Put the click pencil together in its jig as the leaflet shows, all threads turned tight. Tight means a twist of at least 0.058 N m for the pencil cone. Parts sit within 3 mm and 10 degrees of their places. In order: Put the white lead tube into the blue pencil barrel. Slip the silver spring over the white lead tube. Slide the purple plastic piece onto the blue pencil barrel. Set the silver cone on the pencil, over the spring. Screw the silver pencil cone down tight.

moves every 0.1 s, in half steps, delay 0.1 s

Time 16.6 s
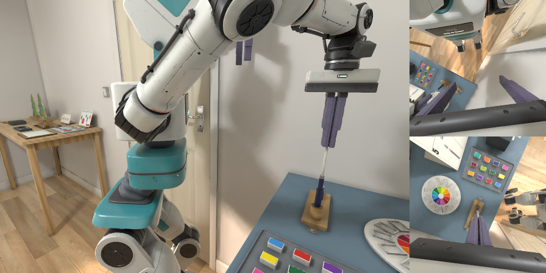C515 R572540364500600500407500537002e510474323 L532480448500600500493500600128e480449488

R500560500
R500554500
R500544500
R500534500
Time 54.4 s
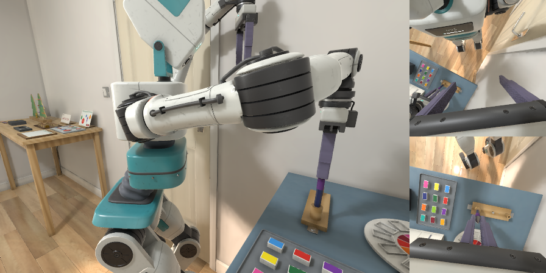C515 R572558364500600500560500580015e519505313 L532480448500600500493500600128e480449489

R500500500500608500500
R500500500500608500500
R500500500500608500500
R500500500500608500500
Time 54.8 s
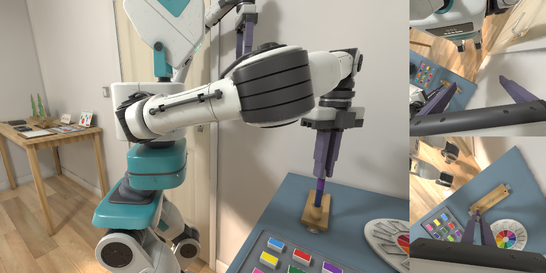C515 R572558364500600500600500499015e519503313 L532480448500600500493500600128e480449488

R500500500500608500500e496488500
R500500500500608500500
R500500500500608500500
R500500500500608500500
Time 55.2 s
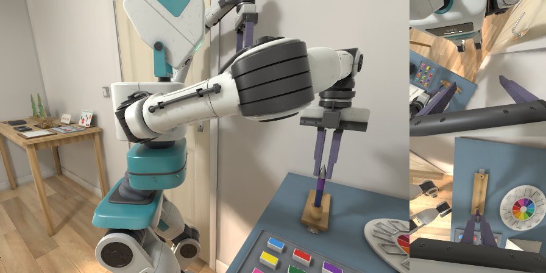C515 R572558364500600500574500433015e519501313 L532480448500600500493500600128e480449488

R500500500500608500500
R500500500500608500500e496486500
R500500500500608500500
R500500500500608500500
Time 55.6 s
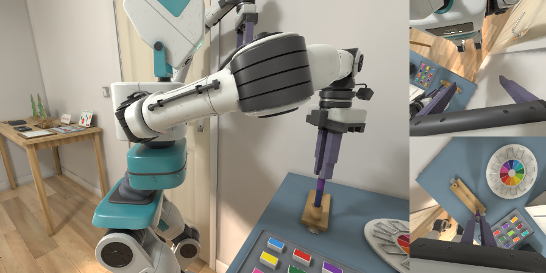C515 R572559364500600500500500400015e518500313 L532480448500600500493500600128e480449488

R500500500500608500500
R500500500500608500500
R500500500500608500500e496488502
R500500500500608500500
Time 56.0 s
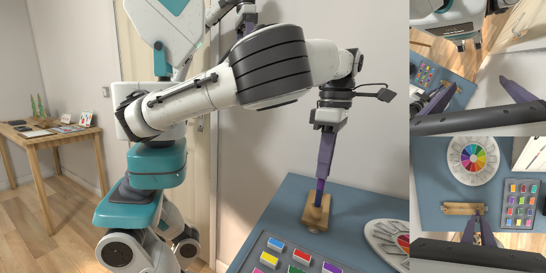C515 R572559364500600500426500433015e518498313 L532480448500600500493500600128e480449489

R500500500500608500500
R500500500500608500500
R500500500500608500500e496484504
R500500500500602500500
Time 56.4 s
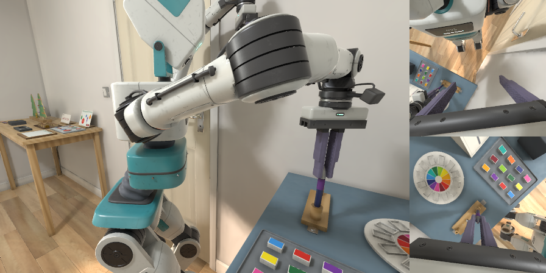C515 R572559364500600500400500509015e517496314 L532480448500600500493500600128e480449488

R500500500500562500500
R500500500500520500500
hold
hold
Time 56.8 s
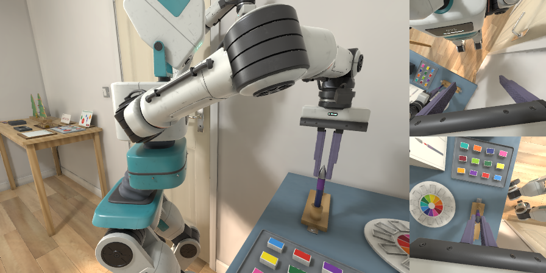C515 R572559364500600500416500555015e516494314 L532480448500600500493500600128e480449488

R500500500500498500510
R500500500500490500507
R500500500500452500500
R500500500500412500500
R500500500500396500500
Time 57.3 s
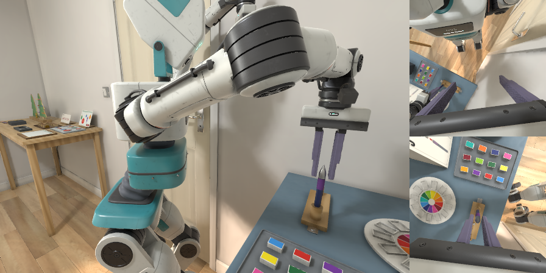C515 R572559364500600500408500540024e516494314 L532480448500600500493500600128e480449488

R500500500500394500500
R500500500500392500500e502506500
R500500500500392500500
R500500500500392500500
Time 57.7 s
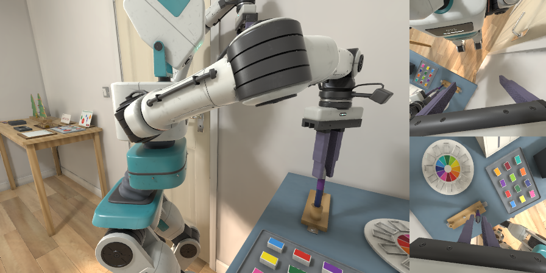C515 R572559364500600500413500451022e517497314 L532480448500600500493500600128e480449488

R500500500500394500500
R500500500500394500500
R500500498500392500500e500504498
R500500500500392500500
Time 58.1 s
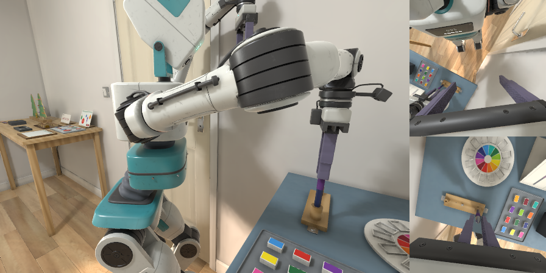C515 R572559364499600500466500406022e518499313 L532480448500600500493500600128e480449488

R500500500500394500500
R500502500500394500500
R500500500502392500500
R500500500502392500500e500504498
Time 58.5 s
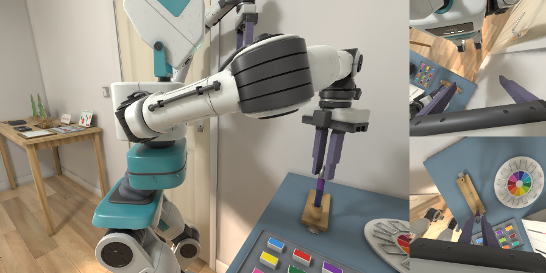C515 R572559364500600500546500411022e518501313 L532480448500600500493500600128e480449488

R500500500500394500500
R500500500500392500500
R500500500500392500500
R500500500500394500500
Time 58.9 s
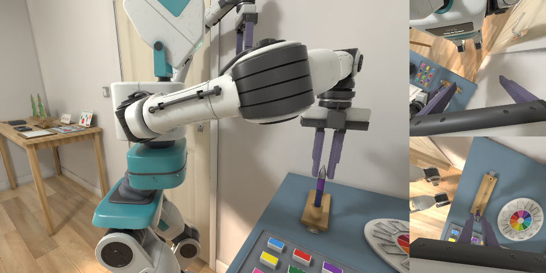C515 R572559364500600500599500485022e519503313 L532480448500600500493500600128e480449488

R500500502500394500500
R500500500500392500500e500502500
R500500500500392500500
R500500500500392500500
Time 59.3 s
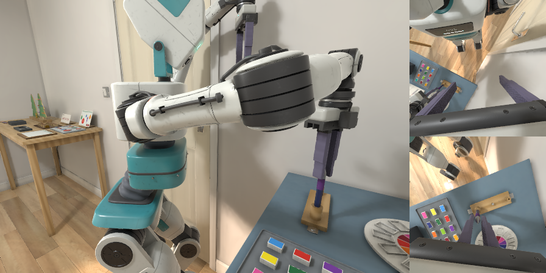C515 R572559364500600500584500554022e519504313 L532480448500600500493500600128e480449488

R500500500500394500500
R500500500500394500500
R500500500500392500500e500500500
R500500500500392500500
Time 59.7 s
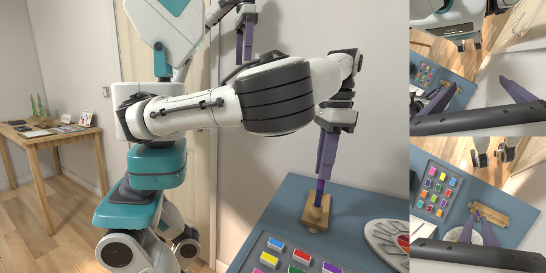C515 R572559364500600500508500600022e520506313 L532480448500600500493500600128e480449488

R500500500500400500487
R500502500500438500500
R500500500500484500500
R500500500498540500500
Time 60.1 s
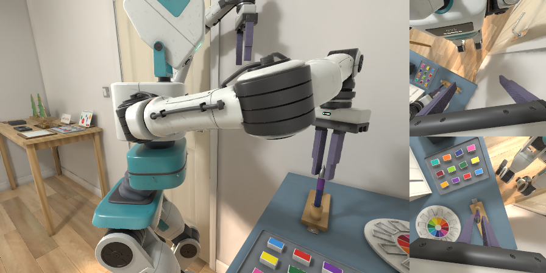C515 R572559364500600500452499588022e520507313 L532480448500600500493500600128e480449488

R500500500500586500500
R500500500500606500500e496490498
R500500500500608500500
R500500500500608500500
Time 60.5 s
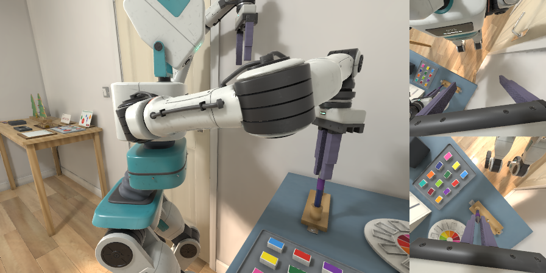C515 R572559364500600500503500600015e520506313 L532480448500600500493500600128e480449488

R500500500500608500500
R500500500500608500500
R500500500500608500500e498488502
R500500500500608500500
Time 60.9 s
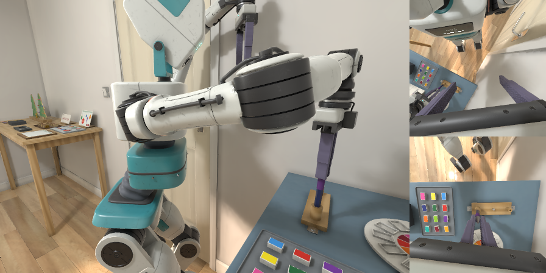C515 R572559364500600500576500565015e519505313 L532480448500600500493500600128e480449488

R500500500500608500500
R500500500500608500500
R500500500500608500500
R500500500500608500500e498488502
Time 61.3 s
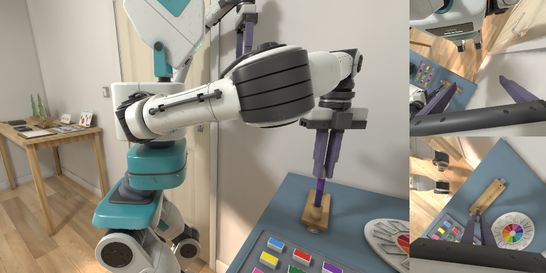C515 R572559364500600500599500488015e519503313 L532480448500600500493500600128e480449488

R500500500500608500500
R500500500500608500500
R500500500500608500500
R500500500500608500500
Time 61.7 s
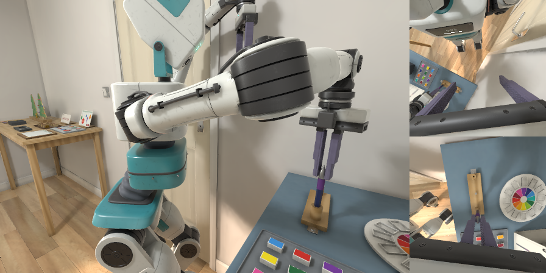C515 R572559364500600500558500418015e518501313 L532480448500600500493500600128e480449488

R500500500500608500500e496488500
R500500500500608500500
R500500500500608500500
R500500500500608500500
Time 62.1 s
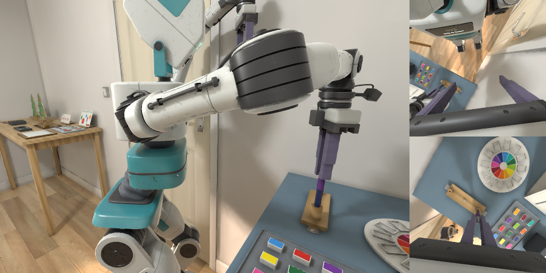C515 R572559364500600500478500402015e518499313 L532480448500600500493500600128e480449488

R500500500500608500500e496486502
R500500500500608500500
R500500500500608500500
R500500500500608500500
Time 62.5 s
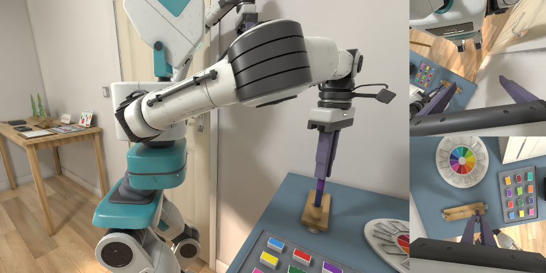C515 R572559364500600500413500450015e517497314 L532480448500600500493500600128e480449488

R500500500500608500500
R500500500500608500500e494484502
R500500500500600500500
R500500500500562500500
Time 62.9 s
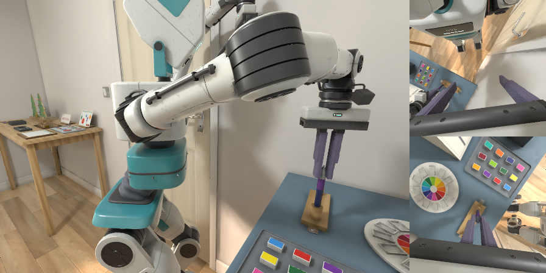C515 R572559364500600500405500531015e517495314 L532480448500600500493500600128e480449488

hold
hold
R500500500500500500500
R500500500500500500510
R500500500500498500506
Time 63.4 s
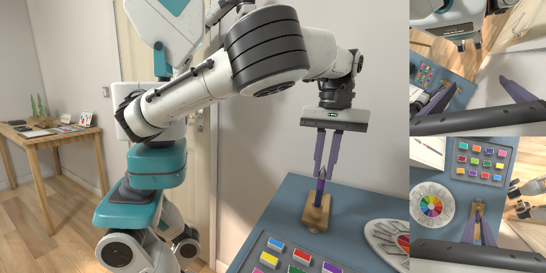C515 R572559364500600500417500555015e516494314 L532480448500600500493500600128e480449488

R500500500500490500500
R500500500500454500500
R500500500500418500500
R500500500500404500500
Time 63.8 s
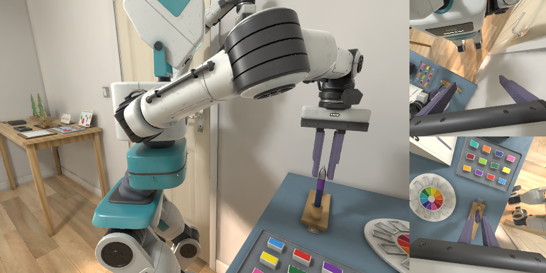C515 R572559364500600500406500533021e517494314 L532480448500600500493500600128e480449488

R500500500500400500500
R500500500500400500500
R500500500500400500500e500504498
R500500500500400500500
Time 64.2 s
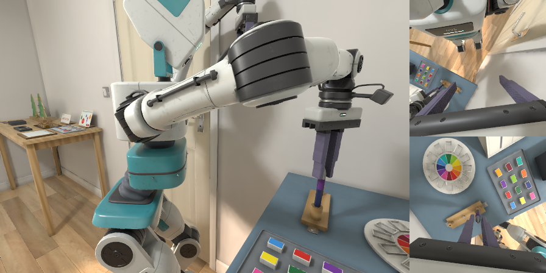C515 R572559364500600500409500459021e517497314 L532480448500600500493500600128e480449488

R500498500500400500500
R500500500500400500500
R500500500500400500500
R500500500500400500500
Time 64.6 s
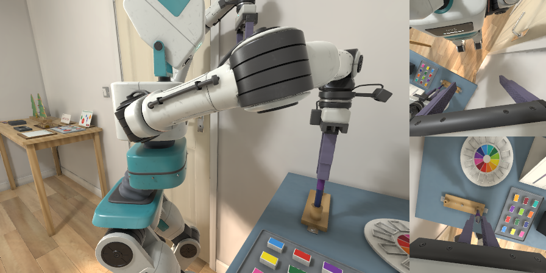C515 R572559364500600500473500404021e518500313 L532480448500600500493500600128e480449489

R500500500500400500500e500506498
R500500500502400500500
R500500500502400500500
R500502500500400500500
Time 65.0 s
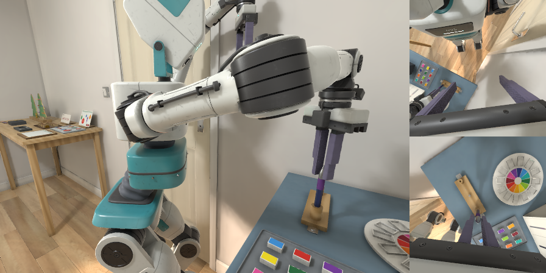C515 R572559364500600500539500408021e518501313 L532480448500600500493500600128e480449488

R500500500500398500500e500502500
R500500500500398500500
R500500500500400500500
R500500500500400500500
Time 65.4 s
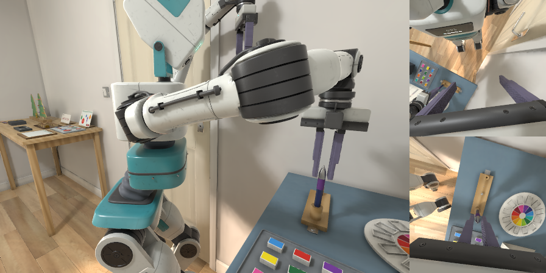C515 R572559364500600500596500471021e519503313 L532480448500600500493500600128e480449488

R500500500500400500500
R500500500500400500500
R500500500500406500488e500500500
R500500500500440500500
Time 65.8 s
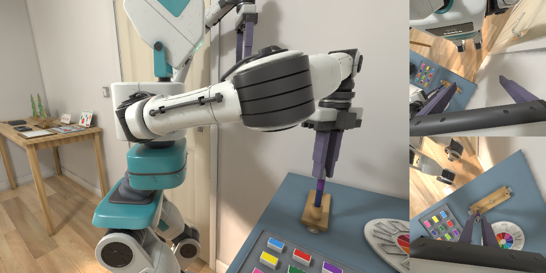C515 R572559364500600500593500537021e519505313 L532480448500600500493500600128e480449488

R500500500500478500500
hold
hold
hold
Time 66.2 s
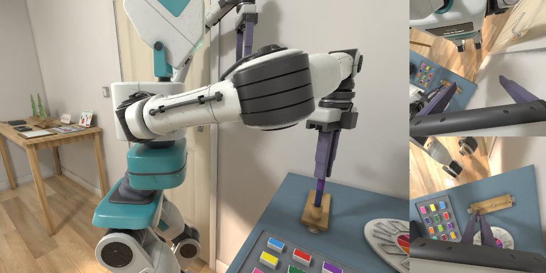C515 R572559364500600500585500553015e519504313 L532480448500600500493500600128e480449488

hold
R500500500500520500500
R500502500500558500500
R500504500500584500500
R500504500500592500500
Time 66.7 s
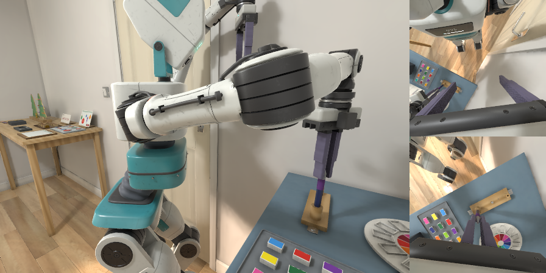C515 R572559364500600500597500526015e519504313 L532480448500600500493500600128e480449488

R500504500500592500500
R500504500500592500500
R500504500500592500500
R500504500500592500500
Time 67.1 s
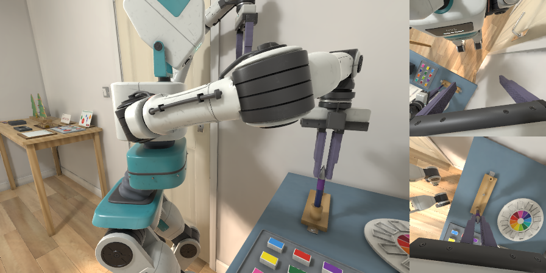C515 R572559364500600500586500449015e519503313 L532480448500600500493500600128e480449488

R500504500500592500500
R500502500500592500500
R500504500500592500500
R500504500500590500500
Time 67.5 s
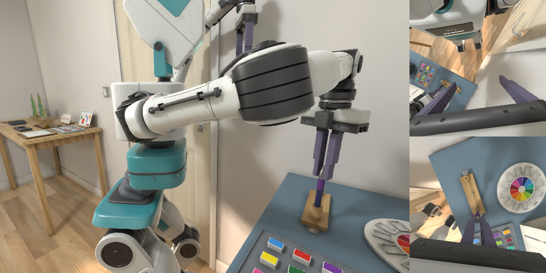C515 R572559364500600500540500408015e519503313 L532480448500600500493500600128e480449488

R500504500500590500500
R500504500500592500500
R500504500500592502500
R500502500500592502500
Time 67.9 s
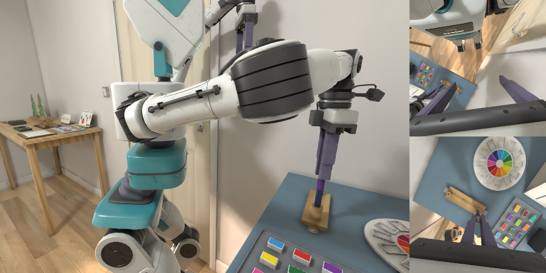C515 R572559364500600500471500404015e518502313 L532480448500600500493500600128e480449488

R500502500500594500500
R500502500500594500500
R500502500500592500500
R500502500500592500500
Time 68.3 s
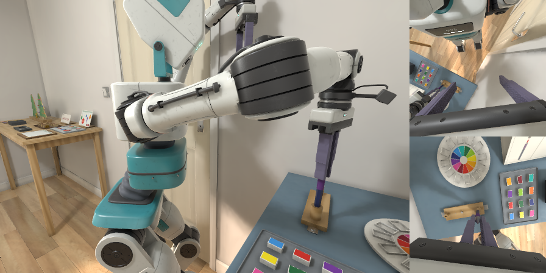C515 R572559364500600500411500454016e518501313 L532480448500600500493500600128e480449488

R500502500500592500500
R500502500500592500500
R500502500500592500500
R500502500500594500500
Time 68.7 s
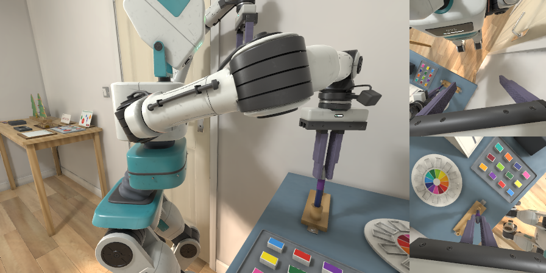C515 R572559364500600500401500514016e518500313 L532480448500600500493500600128e480449488

R500502500500578500500
R500502500500540500500
R500502500500512500500
hold
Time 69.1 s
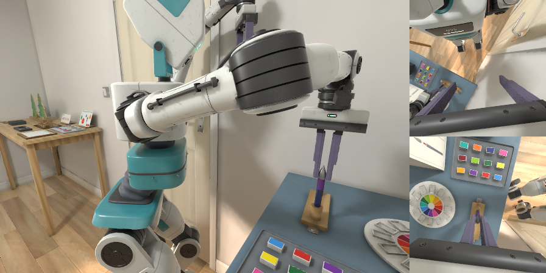C515 R572560364500600500417500555015e518500313 L532480448500600500493500600128e480449488

hold
R500498500500498502510
R500496500500490502506
R500496500500456500500
R500496500500422498500
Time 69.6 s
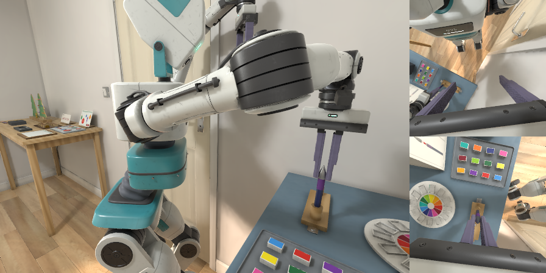C515 R572559364500600500413500549015e518500313 L532480448500600500493500600128e480449488

R500498500500408500500
R500500500500404500500e502504500
R500500500500404500500
R500500500500404500500
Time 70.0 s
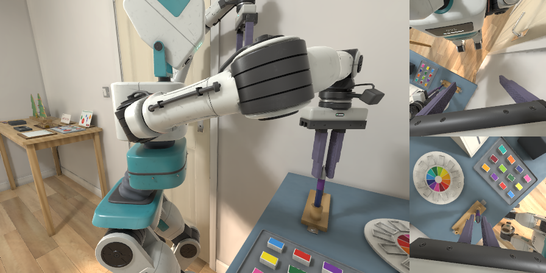C515 R572559364500600500402500480021e518501313 L532480448500600500493500600128e480449488

R500500500500404500500
R500500500500404500500
R500500500500404500500e500502500
R500500500500404500500
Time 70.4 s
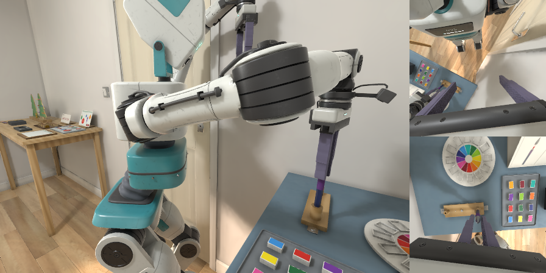C515 R572559364500600500434500425021e519503313 L532480448500600500493500600128e480449488

R500500500500404500500
R500500500500404500500
R500500500500404500500
R500500500500404500500
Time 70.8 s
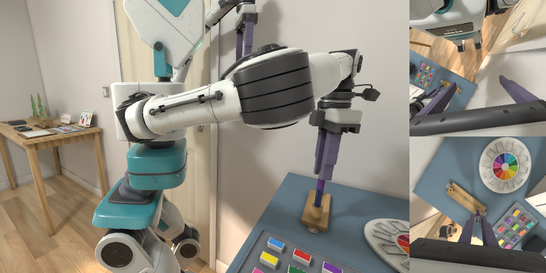C515 R572559364500600500502500400021e519504313 L532480448500600500493500600128e480449488

R500500500500404500500e500498500
R500502500500410500487
R500500500500444500500
R500500500500478500500
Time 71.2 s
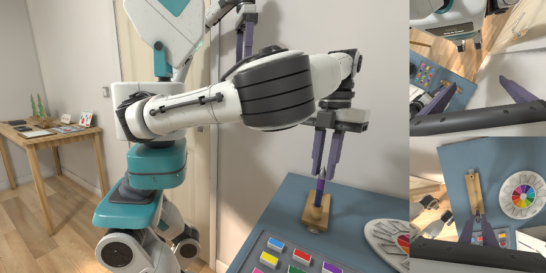C515 R572559364500600500567500426021e519505313 L532480448500600500493500600128e480449488

R500500500
hold
hold
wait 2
R500500500500522500500
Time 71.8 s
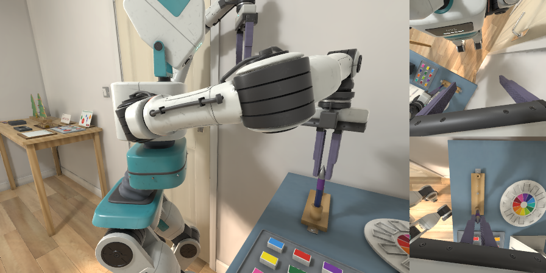C515 R572559364500600500574500433015e519505313 L532480448500600500493500600128e480449488

R500502500500558500500
R500502500500584500500
R500504500500592500500
R500502500500592500500
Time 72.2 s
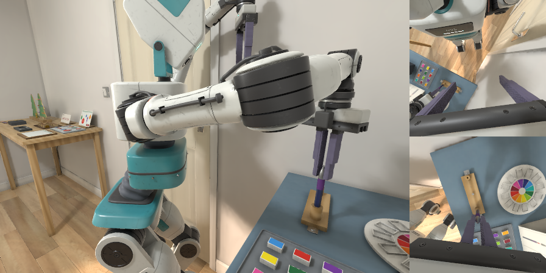C515 R572559364500600500544500410015e519505313 L532480448500600500493500600128e480449488

R500502500500592500500
R500502500500592500500
R500502500500592500500
R500502500500592500500
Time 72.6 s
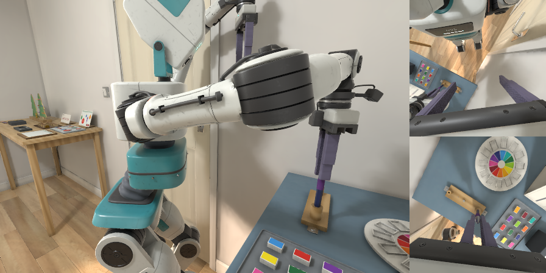C515 R572559364500600500475500403016e519504313 L532480448500600500493500600128e480449488

R500502500500592500500
R500502500500592500500
R500502500500592500500
R500502500500592500500
